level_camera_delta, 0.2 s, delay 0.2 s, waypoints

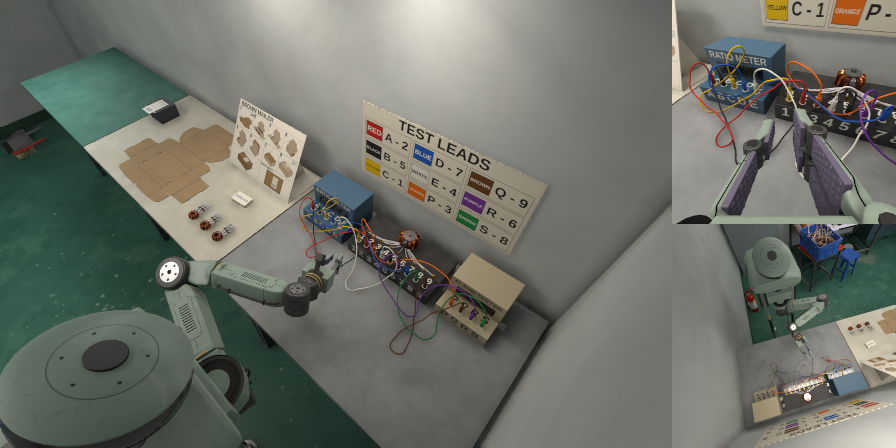R -49 967 654, 37 46 81, 91 0 -42, 22. Base. Camera 1122, -3 77 64, 100 4 0

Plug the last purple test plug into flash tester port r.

R420500570501532500500 B500500500
